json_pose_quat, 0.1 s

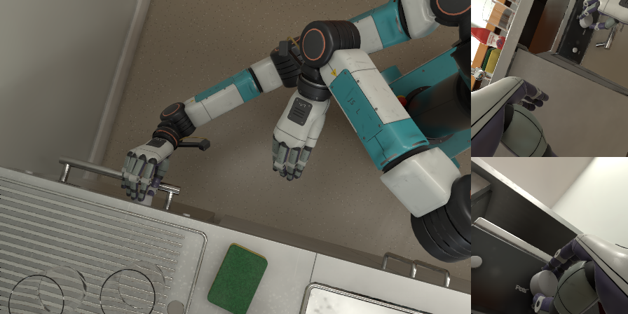R 861 -191 648, 70 71 0, 15 -15 98, 31, tips 15 23 121, 21 70 123, 4 69 123, -13 62 119, -28 64 108. L 541 -115 740, -2 41 -91, -92 -38 -15, 93, tips 15 10 122, 21 -103 119, 4 -105 123, -13 -106 119, -28 -102 98. Camera 691 -86 1501, -5 -9 -99, -87 50 0
{"right": {"position": [0.861, -0.191, 0.648], "rotation": [0.198, 0.336, 0.621, 0.680], "gripper": 0.031, "thumb": [0.015, 0.023, 0.121], "index": [0.021, 0.070, 0.123], "middle": [0.004, 0.069, 0.123], "ring": [-0.013, 0.062, 0.119], "little": [-0.028, 0.064, 0.108]}, "left": {"position": [0.541, -0.115, 0.740], "rotation": [0.171, -0.820, 0.532, 0.125], "gripper": 0.093, "thumb": [0.015, 0.010, 0.122], "index": [0.021, -0.103, 0.119], "middle": [0.004, -0.105, 0.123], "ring": [-0.013, -0.106, 0.119], "little": [-0.028, -0.102, 0.098]}}

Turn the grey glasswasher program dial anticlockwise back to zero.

{"right": {"position": [0.861, -0.191, 0.646], "rotation": [0.197, 0.336, 0.622, 0.679], "gripper": 0.016, "thumb": [0.015, 0.030, 0.120], "index": [0.020, 0.062, 0.122], "middle": [0.004, 0.064, 0.122]}}
